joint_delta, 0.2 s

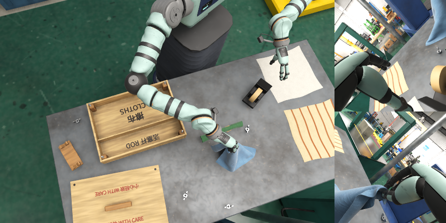R joints 35 72 -30 94 71 -41 31, 586 -383 1071, 37 7 -93, 91 18 38, 0, tips 13 37 104, 18 50 104, 3 39 104. L joints 72 49 -72 119 52 -75 93, 485 34 1062, 24 -11 -96, -87 41 -27, 81, tips 13 10 103, 18 -88 105, 4 -90 106. Torso joints 337. Base. Camera 538 -700 2091, -22 21 -95, 67 74 1

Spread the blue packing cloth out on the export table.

Rt501508497i500496499m500499499 Lt500500500i500498500m500499499 B500500500
